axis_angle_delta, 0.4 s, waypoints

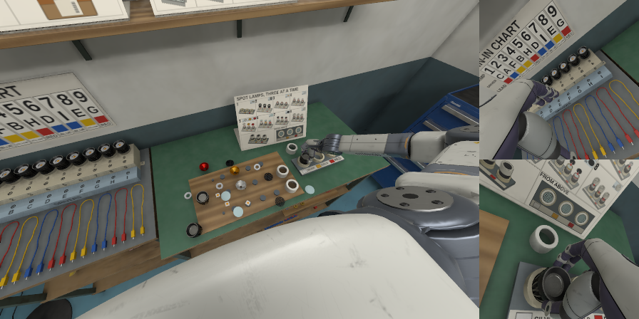R 443 -534 75, -6 1 -100, 93 -35 -6, 50, tips 16 13 124, 24 78 125, 6 78 125, -10 43 56, -22 42 51. L 413 469 400, 0 0 -100, -100 0 0, 96, tips 15 12 123, 21 -106 124, 4 -106 125, -13 -107 122, -28 -104 102. Base. Head -22 55. Camera 118 -27 746, 53 -21 -82, -37 -93 0

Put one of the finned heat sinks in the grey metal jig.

right position: 0.0 0.0 -0.8; rotation: -0.58 -0.79 -0.19 0.2; gripper: 3.5; thumb: 0.1 2.3 -0.4; index: -0.1 -1.1 -0.2; middle: 0.0 -1.2 -0.3; ring: 0.0 0.0 0.0; little: 0.0 0.0 0.0
left position: -0.1 0.0 0.0
base: 0.0 0.0 0.0
head: 0.1 0.0
